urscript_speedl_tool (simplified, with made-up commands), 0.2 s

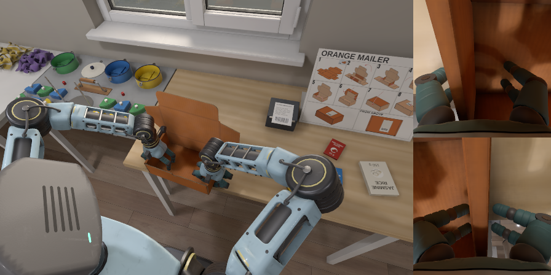R -37 812 384, -7 100 7, 92 9 -39, 31, tips 19 -24 110, 19 23 109, -19 23 109, -19 -24 109. L -240 808 470, 3 100 -1, 92 -3 -38, 71, tips 19 44 129, 19 -43 129, -19 -43 129, -19 43 129. Base. Camera 821, -6 81 58, 100 7 0

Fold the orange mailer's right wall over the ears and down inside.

right: speedl(in_tool([0.004, -0.004, -0.011, 0.31, 0.00, 0.01]), a=5)
right: rq_move(188)
right: set_thumb([0.000, 0.005, 0.000])
right: set_index([0.000, 0.000, 0.000])
right: set_middle([0.000, 0.000, 0.000])
right: set_ring([0.000, 0.000, 0.000])
left: speedl(in_tool([0.000, 0.000, 0.000, 0.00, 0.00, 0.00]), a=5)
left: rq_move(99)
left: set_thumb([0.000, 0.000, 0.000])
left: set_index([0.000, 0.000, 0.000])
left: set_middle([0.000, 0.000, 0.000])
left: set_ring([0.000, 0.000, 0.000])
set_base([0.000, 0.000, 0.00])
